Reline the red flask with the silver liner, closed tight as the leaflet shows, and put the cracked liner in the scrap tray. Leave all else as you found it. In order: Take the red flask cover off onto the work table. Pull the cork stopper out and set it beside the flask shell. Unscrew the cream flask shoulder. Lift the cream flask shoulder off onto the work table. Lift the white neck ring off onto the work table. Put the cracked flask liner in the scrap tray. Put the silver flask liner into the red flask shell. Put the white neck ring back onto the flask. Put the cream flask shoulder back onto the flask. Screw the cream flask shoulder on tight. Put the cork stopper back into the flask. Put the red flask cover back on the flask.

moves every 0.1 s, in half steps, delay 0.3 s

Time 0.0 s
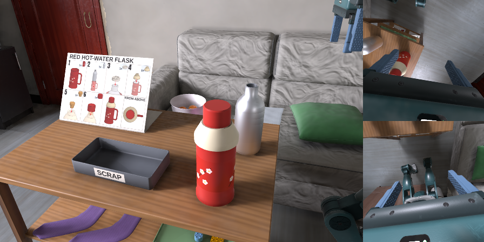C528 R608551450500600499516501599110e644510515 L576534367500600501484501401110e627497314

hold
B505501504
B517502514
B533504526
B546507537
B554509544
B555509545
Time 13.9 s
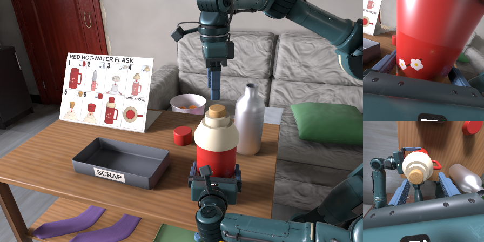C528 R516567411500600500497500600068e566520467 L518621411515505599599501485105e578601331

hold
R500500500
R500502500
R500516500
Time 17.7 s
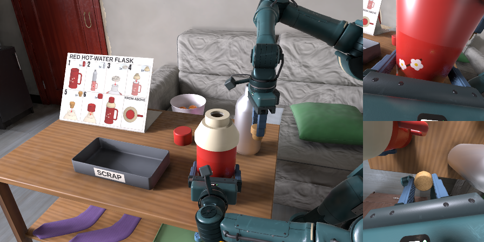C528 R550607425501600500496500600040e570529495 L518621411515505599599501485105e578602330

R500586500
R500562500
R500532500
hold
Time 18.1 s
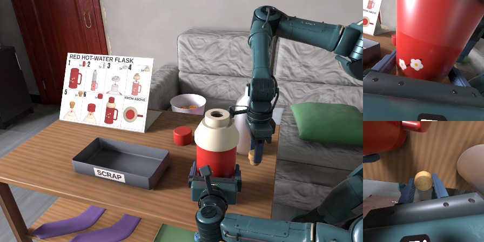C528 R550629425501600500496500600040e565540492 L518621411515505599599501485105e579602330

R500500500
hold
R500502500
R500508500
R500516500
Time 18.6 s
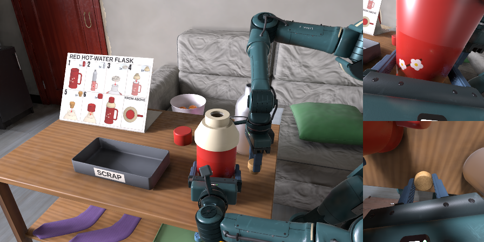C528 R550635425500600500496500600040e564545490 L518621411515505599599501485105e578602330

R500520500e497502492
R500520500e497502492
R498512499e498504495
R500504500500502500528e499504497
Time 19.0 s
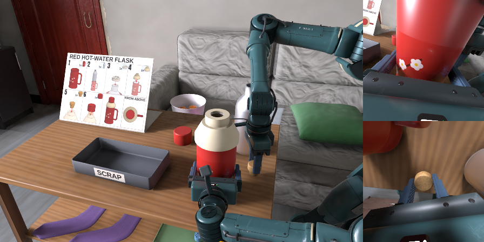C528 R550637425500600500496500600040e564546490 L518621411515505599599501485105e579602330

Re499504497
hold
hold
R500500500
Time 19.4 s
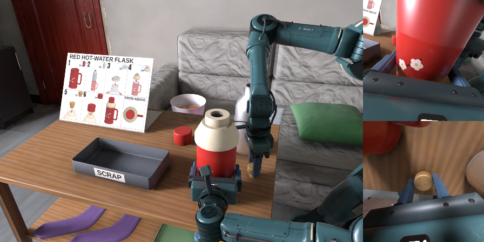C528 R550639424500600500497500600042e563546489 L518621411515505599599501485105e578602331

hold
R499496502
R500478500
R500454500500510500521
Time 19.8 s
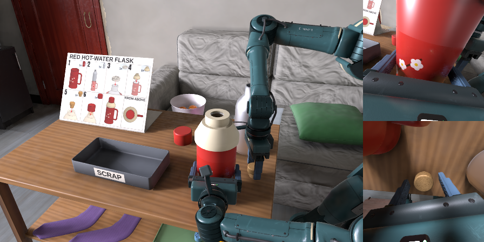C528 R550640424500600500497500600068e563547489 L518621411515505599599501485105e578601331

R500436500502546501500
R500428500500582500500
R500426500500600500500e515454510
R500426500500606500500e517450506
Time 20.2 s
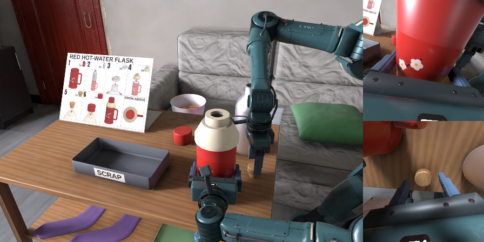C528 R550635425500600500500500600068e564544490 L518621411515505599599501485105e578601331

R500426500500606500500e518452505
R500426500500606500500e519454507
R500426500500606500500e520452503
R500426500500606500500e523450502
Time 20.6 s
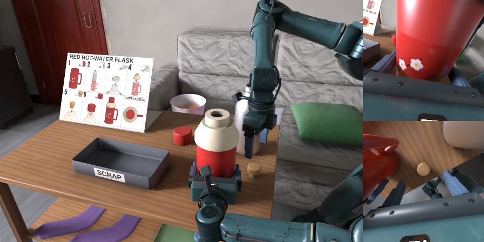C528 R550618425500600500569500573089e567535492 L518621411515505599599501485105e578602330

R500426500500604500500e524450499
R500426500500604500500e525450497
R499428497500606500500e526452493
R495432496500606500500e526452488
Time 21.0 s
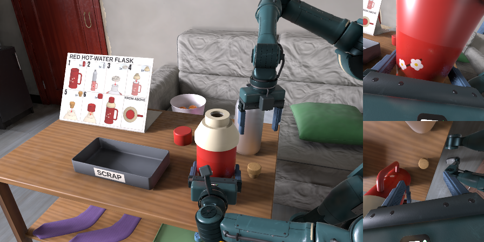C528 R550604425500600500599500514089e571524493 L518621411515505599599501485105e578601331

R490440494500604500500e524456483
R486444492500604500500e521458478
R479450488500606500500e518460470
R474454484500606500500e516462463
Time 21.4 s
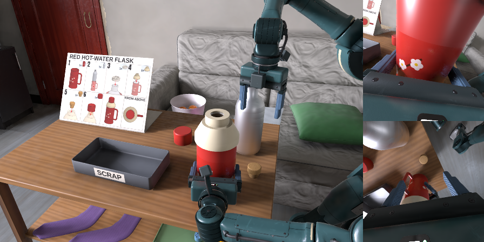C528 R549589424500600500581500441089e577514492 L518621412515505599599501485105e578601331

R469460482500606500500e512468457
R465466480500604500500e509472454
R460474476500604500500e505476448
R455478472500606500500e497486445
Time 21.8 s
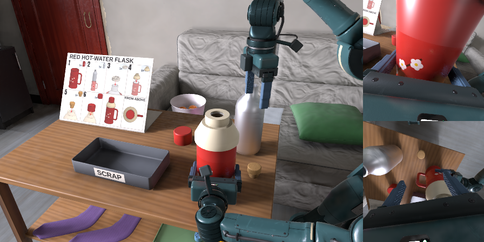C528 R544577421500600500508500400089e581505486 L518621412515505599599501485105e578601331

R449484470500606500500e484504447
R443490470500604500500e474518451
R440496466500604500500e468526449
R438498466502604501500e465534446
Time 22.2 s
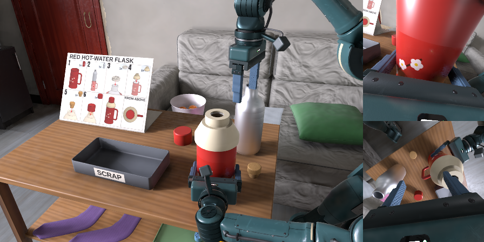C528 R535571416500600500436500423089e582501476 L518621412515505599599501485105e578601331

R444502468502594501500
R452502473500578500500
R472500483499546502500
R490500494500518500500
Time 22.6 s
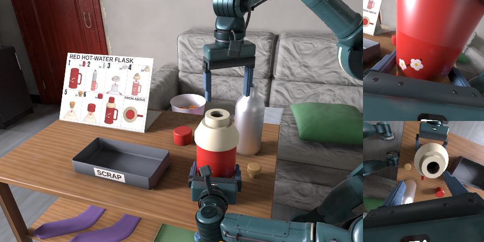C528 R524570410500600500402500479089e575506465 L518621411515505599599501485105e579602330

hold
hold
hold
hold
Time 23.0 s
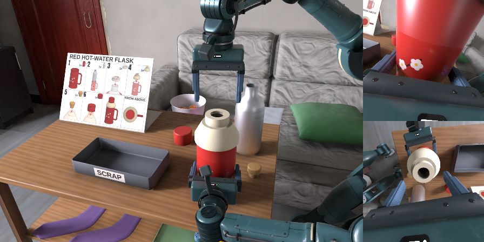C528 R518570407500600500401500516089e573509458 L518621411515505599599501485105e578602330

hold
hold
R502500501
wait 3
R500516500
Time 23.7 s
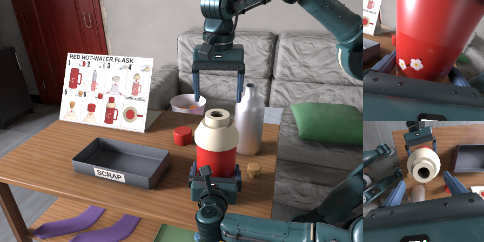C528 R518570407500600500401500516089e573509458 L518621411515505599599501485105e578602330

R500534500
R499550502
R499554502
R500548500
R500534500499500502500
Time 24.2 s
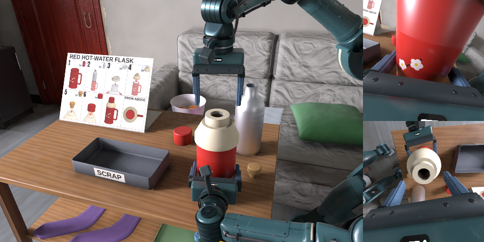C528 R518572407500600500401500516089e572510458 L518621411515505599599501485105e579602330

R500518500
hold
R500500500
R500500500500500500460
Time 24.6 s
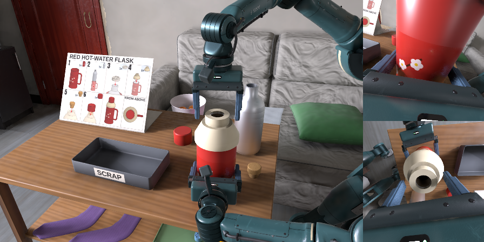C528 R518583407500600500401500516089e570513459 L518621411515505599599501485105e579602330

R500500500500500500460
R500500500500500500460
R500500500500500500460
R500500500500500500460
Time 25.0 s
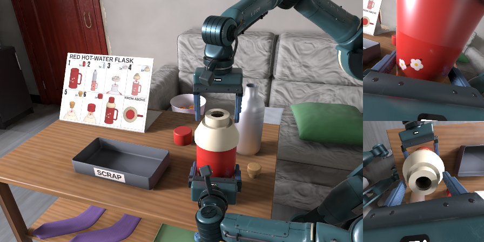C528 R518584407500600500401500516081e570513459 L518621411515505599599501485105e579602330

R500500500500500500460
R500500500500500500490
R500500500500500500490
R500500500500500500490
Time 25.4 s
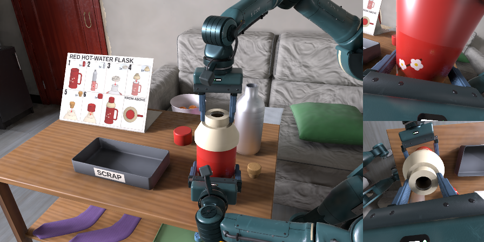C528 R518584407500600500401500516060e570513459 L518621411515505599599501485105e578602330

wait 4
R500500500500484500500
R500500500500466500500
R500500500500442500500
R500500500500424500500
R500500500500406500500
R500500500500394500500
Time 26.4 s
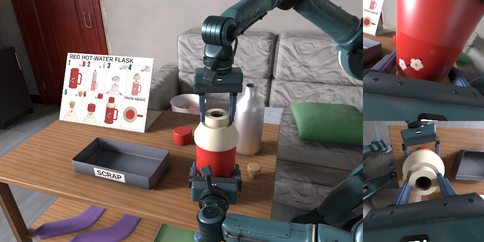C528 R518584407500600500400500502060e570513459 L518621412513505599599501487105e579602330

R499498502500390500500
R499498502500390500500
R499498502500390500500e492514510
R499498502500388500500
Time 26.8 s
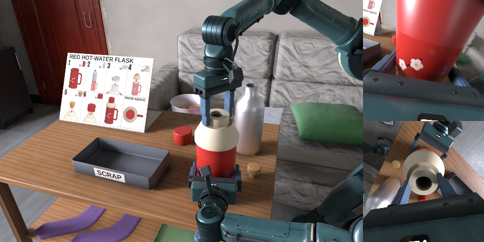C528 R518584407500600500422500438060e568517462 L518621411515505599599501485105e579602330

R499498502500388500500
R499498502500390500500
R499498502501390498500
R500498500501388498500
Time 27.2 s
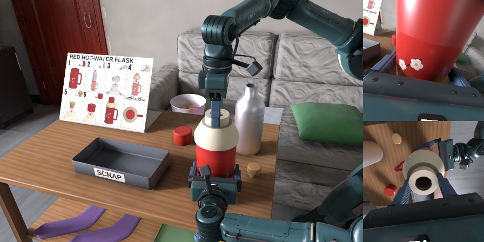C528 R518584407500600500491500400060e566520465 L518621412515505599599500485105e579602330

R500498500500388500500e495512502
R499498502500390500500
R499498502501390498500
R497498501501388498500
